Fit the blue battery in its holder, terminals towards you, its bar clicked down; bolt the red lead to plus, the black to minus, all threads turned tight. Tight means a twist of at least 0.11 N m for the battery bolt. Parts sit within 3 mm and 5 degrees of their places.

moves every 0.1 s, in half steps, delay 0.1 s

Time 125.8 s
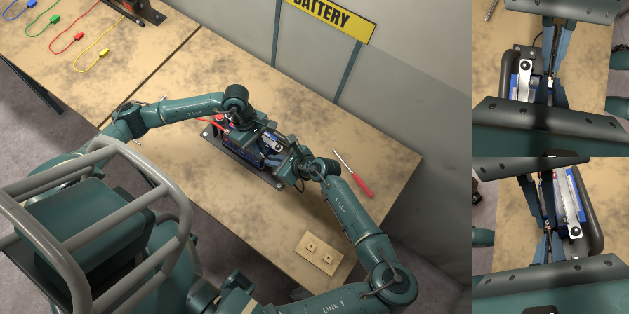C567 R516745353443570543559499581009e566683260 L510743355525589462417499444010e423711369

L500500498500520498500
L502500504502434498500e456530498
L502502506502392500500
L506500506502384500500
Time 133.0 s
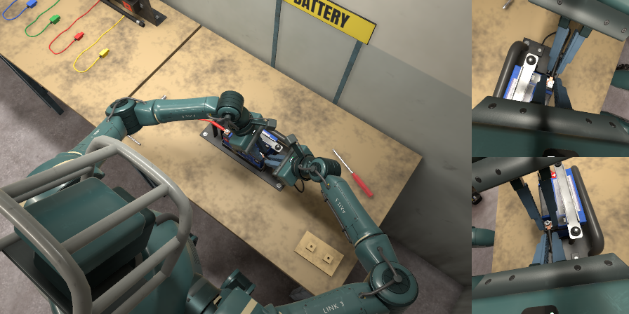C567 R516745353443570543559499580009e566683260 L510743356543589487469501405016e415713370

L502500502498470500500
L500500496498556500500
L498502494498602500500
L496502494500614500500
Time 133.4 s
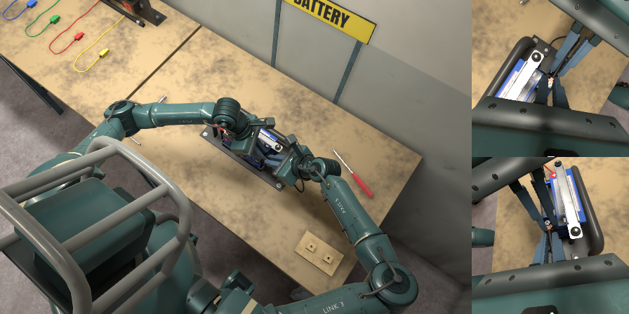C567 R516745353443570543559499580009e566683260 L510742355540589477452499413010e416712371

L496502496500616500500e560470500
L494500496500612500506
L498500498500540500500
L504500502502448498500
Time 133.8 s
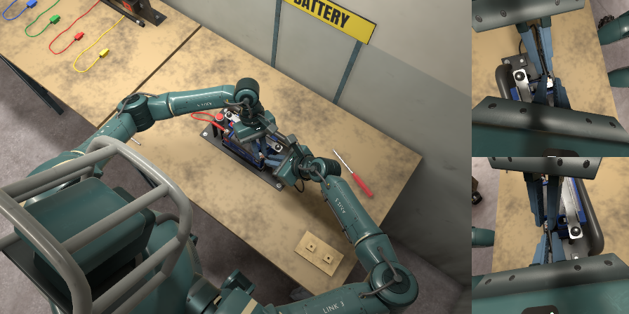C567 R516745353443570543559499581009e566683260 L510742354518589458409499459016e426706371

L504502506502398498500
L504500506502388500500e446532496
L504498506500388500500
L504498506500390498493
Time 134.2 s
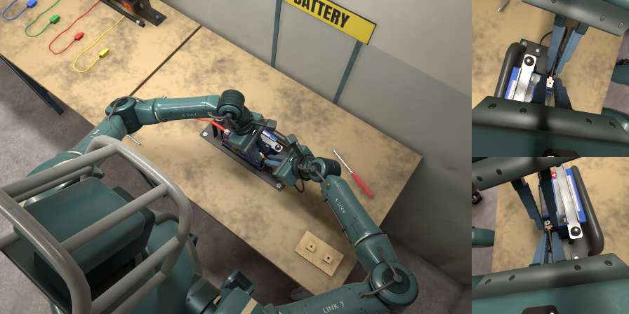C567 R516745353443570543559499580009e566683260 L510743355542589484464500407016e415712370

L502500504500446498500
L502500498500534500500
L498500496498592502500
L498500496498608500497e532476508
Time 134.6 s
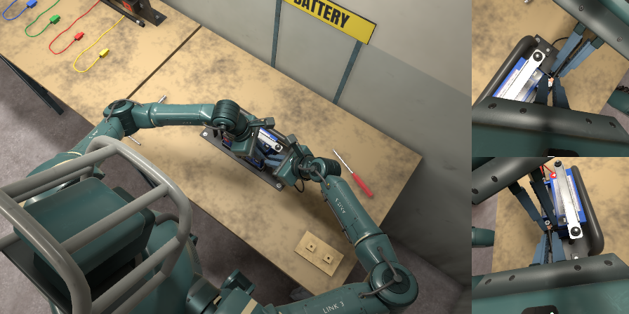C567 R516745353443570543559499580009e566683260 L510743355541589481458500409010e415711371

L496500496500612500500
L494500496500616500500
L496500498500574500506
L502500500500482498500
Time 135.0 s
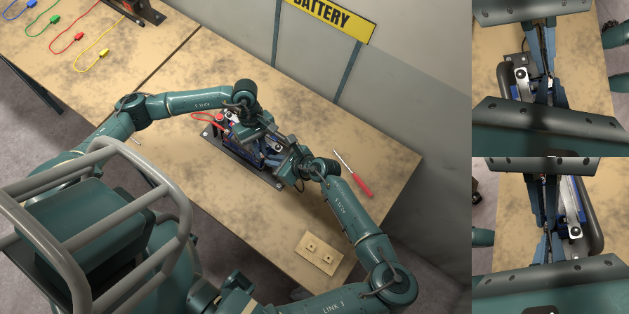C567 R516745353443570543559499580009e566683260 L510743354517589458408499461010e426705371

L504500504502412498500
L504500506502390500500e438532500
L504500506500390500500
L504500504500388500500
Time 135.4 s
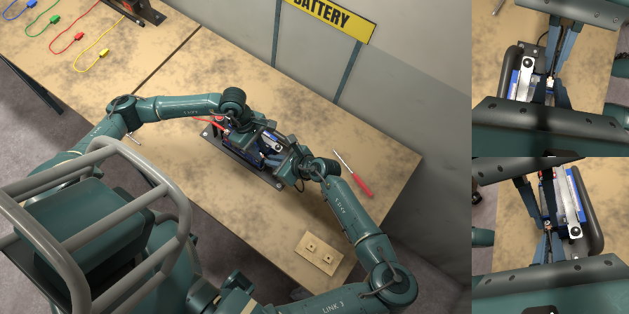C567 R516745353443570543559499580009e566683260 L510743355540589480456500410016e415711371

L502500504500414498493
L502500500500498498500
L500502496498574502500e508484508
L498502494498606502497
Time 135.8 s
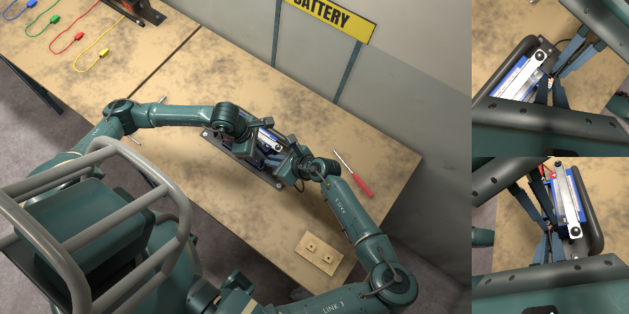C567 R516745353443570543559499580009e566683260 L510742355542589484465500406010e414711371

L496502496500612500500
L496502496500612500500
L494500498500598500506
L498500500500520498500
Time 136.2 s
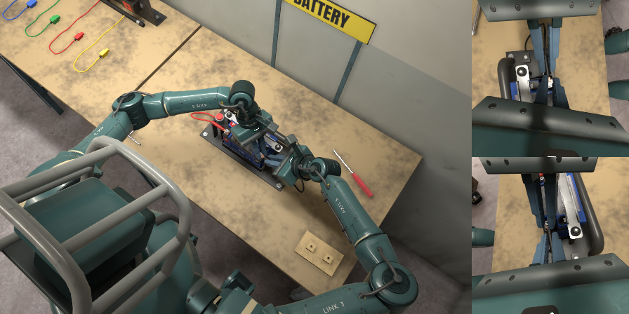C567 R516745353443570543559499580009e566683260 L509743354518589458409499459011e425705372

L504500502502436498500e456524502
L504502504502394500500
L506500506502388500500
L504500506500388498500
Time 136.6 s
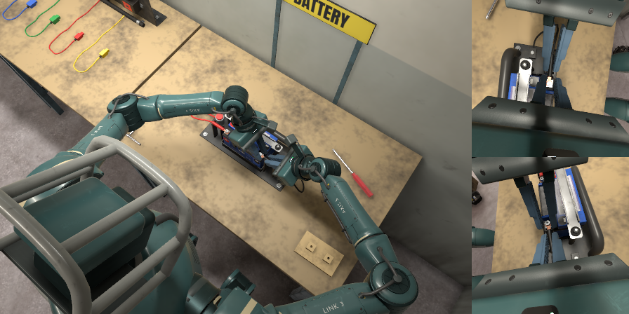C567 R516745353443570543559499580009e566683260 L510743355538590477449500414016e416709372

L502500506500396498493e486526488
L502500502500464500500
L500500498500548500500
L498500496498598500497
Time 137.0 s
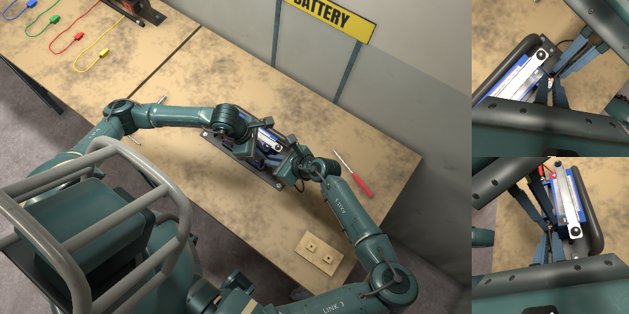C567 R516745353443570543559499580009e566683260 L510743356543589488472500404010e414711371

L498500496498610500500
L496500496500612500500
L496500496500614500506e570474492
L498498498500556500500
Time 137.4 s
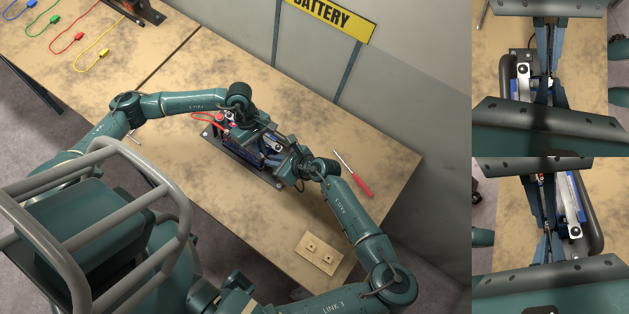C567 R516745353443570543559499580009e566683260 L510743355520589459410499456014e425705372

L502498502502464500500
L502502504502404500500
L504500504500388498500
L504500506500390498500e458526494
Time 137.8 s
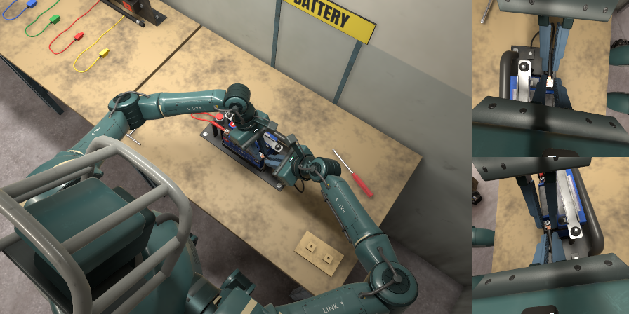C567 R516745353443570543559499580009e566684260 L510743355537589474442500418016e416708373

L504500506500390500500
L502500504500430500493
L500500498500514500500
L498502496500582500500
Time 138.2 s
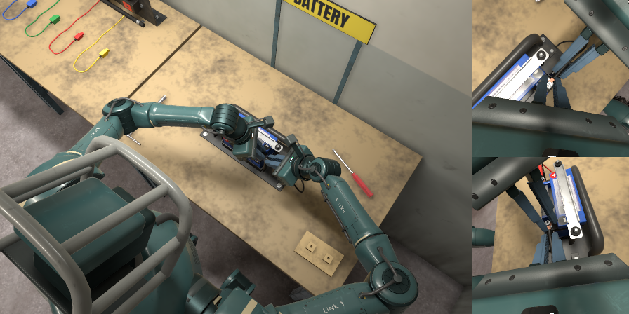C567 R516745353443570543559499580009e566683260 L511743356544589491479500402010e414711372

L498502496498608500500
L496502496500610500500
L494502496500614500497e566476494
L496500498500588500505
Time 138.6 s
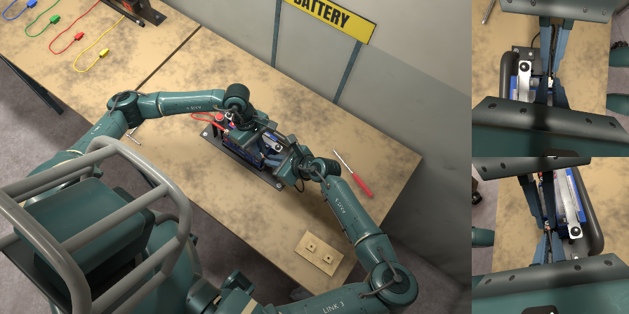C567 R516745353443570543559499580009e566683260 L510743355523589461415499448010e423705372

L500500500500502500500
L504502502502424500500
L504502506502390498500
L504498506502400498500
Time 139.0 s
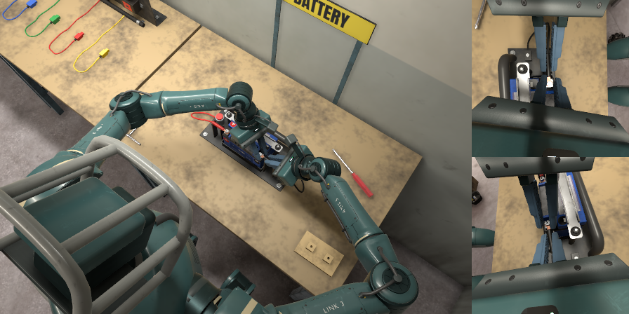C567 R516745353443570543559499580009e566683260 L510743355534589471436500424015e417707373

L502498502500438498500
L502500500
hold
hold
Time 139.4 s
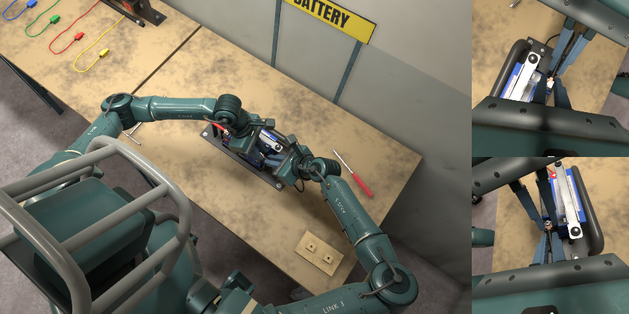C567 R516745353443570543559499581009e566683260 L510743355542589481459500409015e414708373

L502500502500454502500e498514494
L502500504500418502493
L500500500500472500500
L500500498500556500500
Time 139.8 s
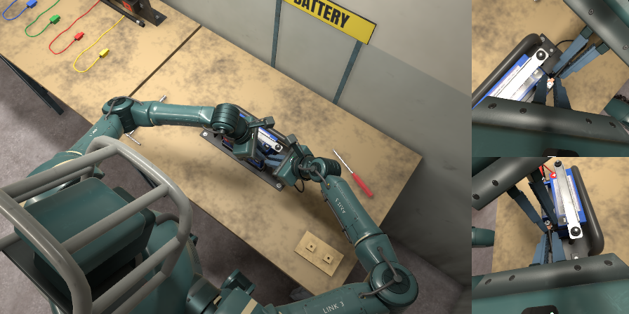C567 R516745353443570543559499580009e566683260 L511743356545589494486500401010e414710372

L498500496498600500500
L496500496498610500500
L496500496500614500500e556478496
L496500498500612498506
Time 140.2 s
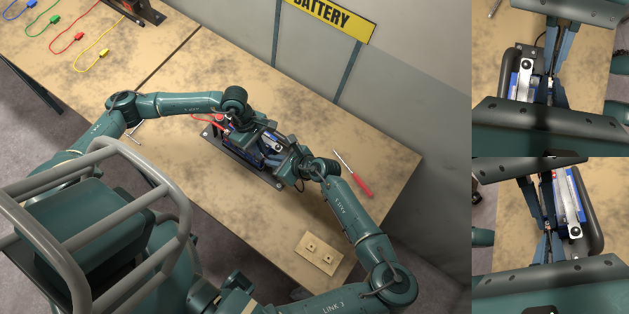C567 R516745353443570543559499580009e566683260 L510743355527589464421499439010e421705373

L498500500500548498500
L502500502502456500500
L502500504502402500500
L504500504502388498500
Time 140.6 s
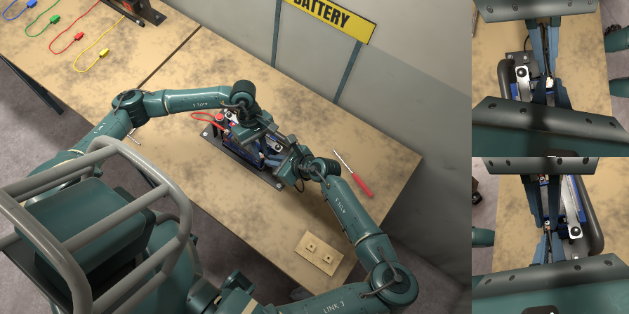C567 R516745353443570543559499580009e566683260 L510743355531589467428500431016e419706373

L506500506500388498500e462536490
L504500506500388500500
L502500504500436500492
L500500498500524500500
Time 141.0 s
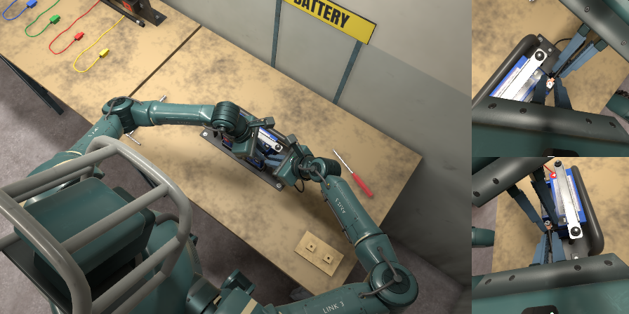C567 R516745353443570543559499580009e566683260 L511743356545589495489500401014e414711371

L498502498498588502500
L498502496498608500500e528480506
L496502496500612500500
L494502498500614500500
